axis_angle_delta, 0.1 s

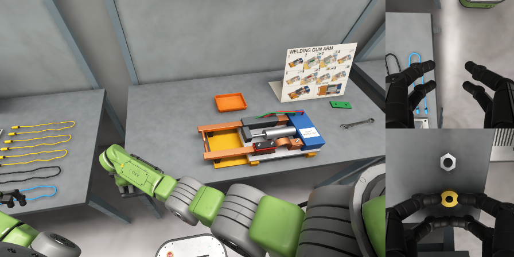R 421 229 -11, -1 7 -100, -100 -1 0, 20, tips 19 -18 130, 18 18 130, -18 5 129, -18 -7 128. L 303 535 183, 0 0 -100, -100 0 0, 45, tips 18 31 147, 18 -30 147, -18 -30 147, -18 30 147. Base. Head -9 54. Camera 105 -7 808, 57 -9 -81, -15 -99 0

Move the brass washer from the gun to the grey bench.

right position: 0.0 0.0 -0.2; rotation: 0.91 -0.38 -0.16 0.4; gripper: 2.1; thumb: 0.0 -0.1 0.0; index: 0.0 0.1 0.0; middle: 0.0 0.1 0.0; ring: 0.0 -0.1 0.0
left position: 0.0 0.0 0.0; gripper: 4.5; thumb: 0.0 0.0 0.0; index: 0.0 0.0 0.0; middle: 0.0 0.0 0.0; ring: 0.0 0.0 0.0
base: 0.0 0.0 0.0
